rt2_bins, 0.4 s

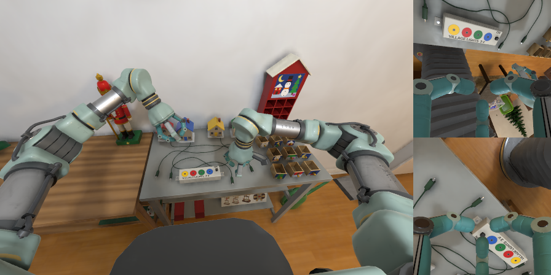R 436 -174 135, 0 0 -100, -28 96 0, 24, tips 0 -20 132, 17 10 132, -17 10 132. L 516 50 254, -29 -46 -84, 75 -65 9, 24, tips 0 20 133, 18 -10 132, -18 -10 132. Base. Camera 109 -10 639, 72 -8 -69, -11 -99 0

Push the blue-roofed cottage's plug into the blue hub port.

0 129 129 111 128 128 131 211 128 128 128 128 128 128 128 128 128 128 119 108 121 144 147 211 128 128 128 128 128 128 128 128 128 128 128 128
